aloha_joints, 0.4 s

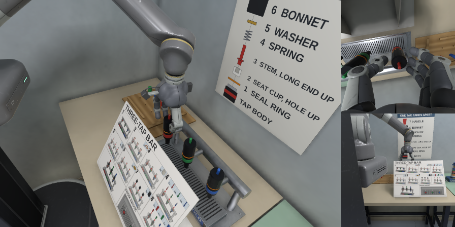R joints -30 55 -56 97 -105 -72 58, 628 -67 215, -1 7 -100, -10 99 7, 52, tips 0 -39 176, 30 37 178, 0 37 178, -30 36 178. Torso joints 886. Camera 473 -584 703, 22 73 -65, 97 -24 6
[-0.522, 0.955, -0.971, 1.689, -1.831, -1.261, 1.018, 0.34, 0.000, -0.039, 0.176, 0.030, 0.037, 0.178, 0.000, 0.037, 0.178, -0.030, 0.036, 0.178, 0.886]

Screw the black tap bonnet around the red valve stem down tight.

[-0.490, 0.944, -0.910, 1.636, -1.940, -1.267, 0.304, 0.34, 0.000, -0.039, 0.176, 0.030, 0.037, 0.178, 0.000, 0.036, 0.178, -0.030, 0.036, 0.178, 0.886]
